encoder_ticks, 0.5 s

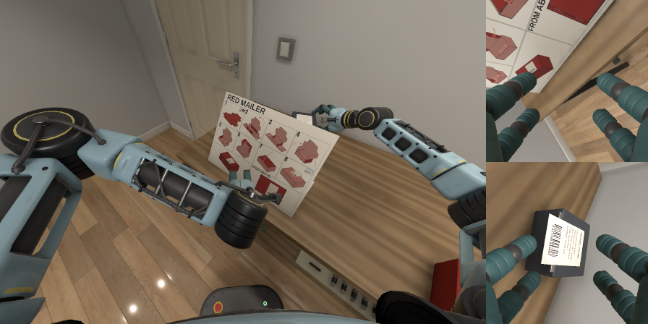R joints 61 60 -60 78 85 -35 1, 693 -357 973, 79 28 -55, 57 -2 82, 49, tips 19 -33 131, 19 32 131, -19 32 131, -19 -32 131. L joints 98 12 -102 130 50 -97 117, 390 -16 959, 69 -2 -72, -72 2 -69, 50, tips 19 33 131, 19 -34 132, -19 -33 132, -19 32 132. Torso joints 667. Base. Head -4 48. Camera 133 -7 1365, 66 -4 -75, -7 -100 0
2745,2735,1370,2932,3013,1646,2061,49,19,-33,131,19,32,131,-19,32,131,-19,-32,131,3167,2188,882,3525,2618,948,3382,50,19,33,131,19,-34,132,-19,-33,132,-19,32,132,667,0,0,2048,2004,2595

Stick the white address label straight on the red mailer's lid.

2749,2718,1366,2921,2991,1652,2078,50,19,-33,131,19,34,131,-19,34,131,-19,-33,131,3167,2188,882,3525,2618,948,3382,50,19,33,131,19,-33,132,-19,-33,132,-19,33,132,667,0,0,2048,2004,2595
